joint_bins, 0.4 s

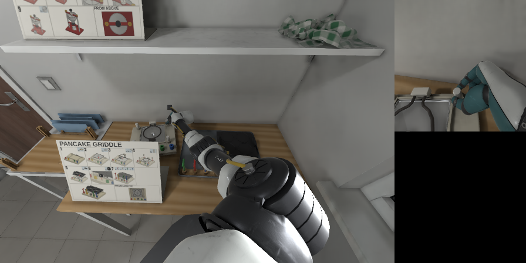R joints 39 24 41 32 -28 41, 667 -470 918, 56 42 -71, 60 -80 1, 6, tips 15 30 124, 16 57 126, 6 45 63, -10 43 56, -22 42 51. Torso joints 452. Base. Head -49 46. Camera 45 -65 1556, 46 -52 -72, -75 -66 0

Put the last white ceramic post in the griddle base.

128 128 128 128 128 128 46 128 112 131 126 147 132 128 128 130 128 127 130 128 127 129 128 128 128 128 128 128
